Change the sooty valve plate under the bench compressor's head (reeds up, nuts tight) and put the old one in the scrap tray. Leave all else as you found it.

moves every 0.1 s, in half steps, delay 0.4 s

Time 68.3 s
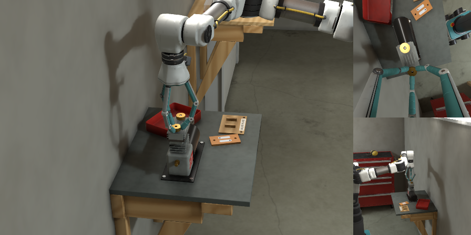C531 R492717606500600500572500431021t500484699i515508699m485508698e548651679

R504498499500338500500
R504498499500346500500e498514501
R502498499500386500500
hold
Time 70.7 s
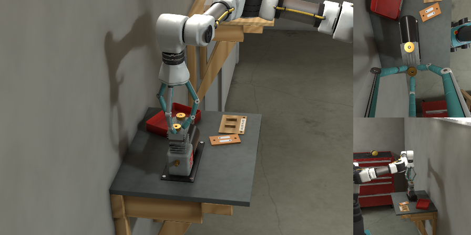C531 R493717606500600500552500415033t500478699i520511699m481512699e548649679

R502496499500660500500
R503498497500660500500e504478494
R502498499500660500500
R501498497500660500500e508474493
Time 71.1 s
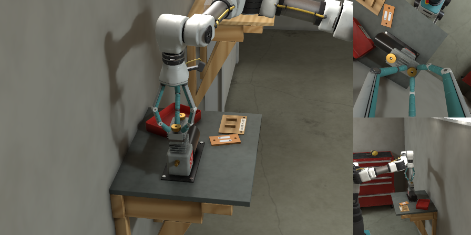C531 R493717606500600500469500405034t500477699i520511699m480512699e549646679

R501496497500660500500
R504496499500660500500
R503496497500662500500e509470490
R504498499500662500500
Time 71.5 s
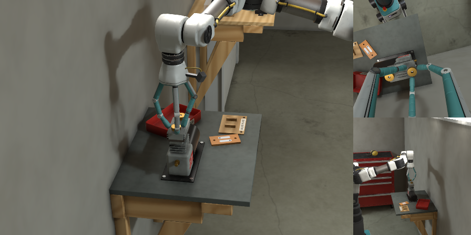C531 R493717606500600500408500460034t500476699i520511699m480512699e550642678

R501498497500662500500
R502498499500660500500e510470487
R502500499500660500500
R502496499500652500500
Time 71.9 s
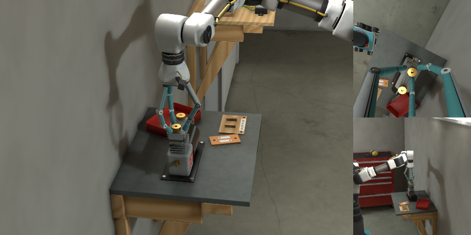C531 R493717606500600500410500544034t500476699i520511699m480512699e551637677

R503496497500612500500e508478486
R501496497500566500500
hold
hold
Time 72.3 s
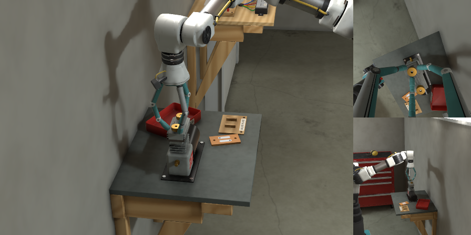C531 R493717606500600500474500596034t500476699i520511699m480512699e553633675

R504498499
hold
hold
R502498499501498502500t500502500i498499500m501499500
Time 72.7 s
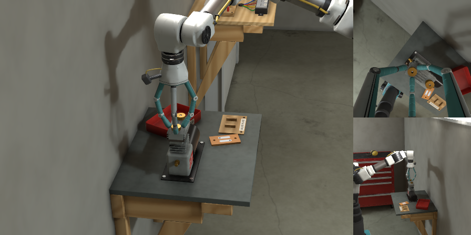C531 R492717605500600500502500600034t500476699i520511699m480512699e554630674

R502498499501494502500t500504500i496498500m503498500
R502498499500490500500i496498500
R502498499500480500500t500504500i496498500m503498500
R501498497500442500500t500503500m503498500
R503498497500400500500t500499500i499500500m500500501e490526508
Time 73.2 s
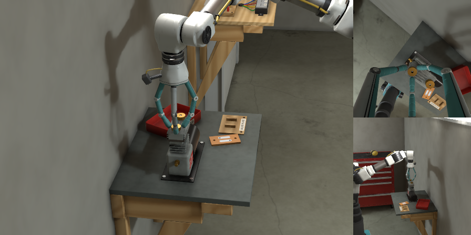C531 R493717606500600500502500600032t500478699i519511699m480511699e554630674

R503498497500364500500t500503499i495496498m505498499
R504498499501348502500t500506498i491494496m509496497
R503498497501342502500i493494497m506497497e487536511
R503498497501340502500i492493497m506496498
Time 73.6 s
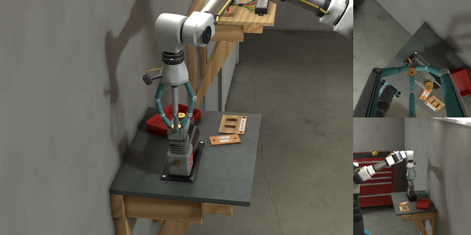C531 R493717606500600500485500599024t500482699i515509700m483509699e553632675

R503496497502340499500e491532506
R504498499502340499500
R504496499502338499500t500506499i492492497m508496498e491532504
R504498499500338500500t500505499i493492498m507497498
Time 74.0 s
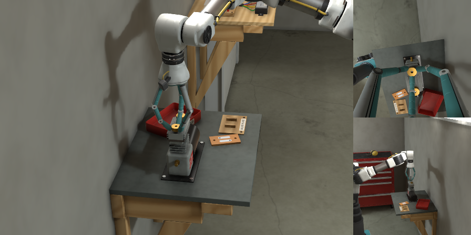C531 R493717606500600500419500559022t500482698i514510699m485509698e551637677

R504498499500338500500t500506498i492491496m508496497e493526505
R502498499500340500500t500505498i493492497m507496497
R504498499500340500500i492491496
R504498499500340500500i493492497m506496498e493530503
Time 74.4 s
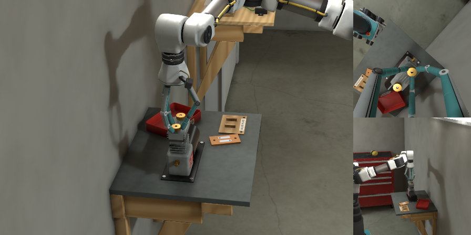C531 R493717606500600500403500477022t500483699i514511699m485509699e550642678

R502498499501338502500
R502498499501338502500e494522500
R502496499501338502500
R502496499502338499500e497516497
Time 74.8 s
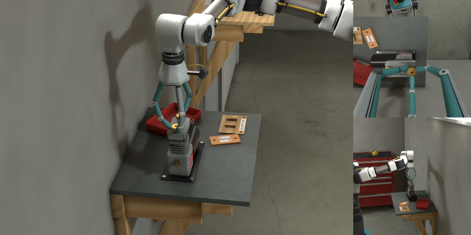C531 R493717605500600500453500412022t500482698i513510699m485508698e549646679

R502498499500340500500
R502498499500340500500
R502498499501340502500t500507498i491491496m508495497e496518500
R502498499501338502500t500509498i490491496m509495497
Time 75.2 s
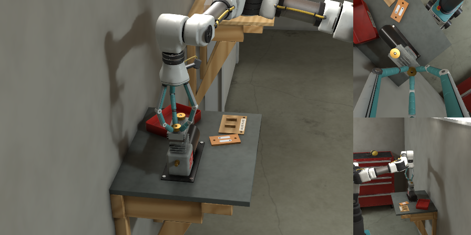C531 R493717605500600500537500407022t500482698i513510699m485508699e548650680

R501498497501338502500i489490495m510494496
R501498497500338500500e497516497
R501498497500340500500t500509497
R501496497500348500500m509494497
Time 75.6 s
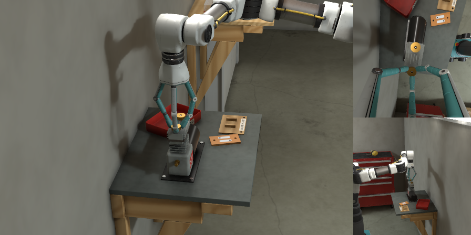C531 R493717606500600500594500467021t500482698i514509699m486509698e548652680

R503488497500386500500
R504478499
R503472497
R503470497t500506498i493494497m504496498
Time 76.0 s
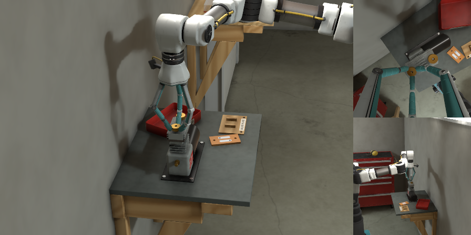C531 R493717606500600500587500550021t500483698i514509699m486509698e547655680

hold
hold
R502494499
hold
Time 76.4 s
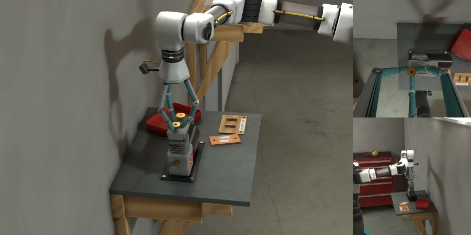C531 R493714606500600500561500579021t500482698i514509699m486508698e547654679

hold
hold
R510482494500504504500e505484507
R520466490497514508500e509476518
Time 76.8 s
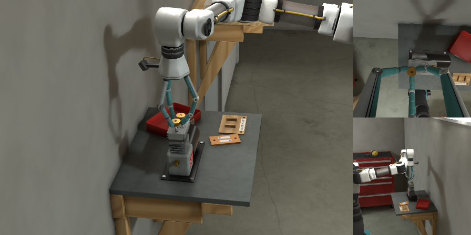C531 R493713606500600500561500579022t500482698i514509699m485508698e547654679

R544460481491538516500e513476540
R564466473483564524500e518486562
R579488467475586529500e521498576
R583508465467600530500e522510577
R583532465460610524500m504496499e519524570
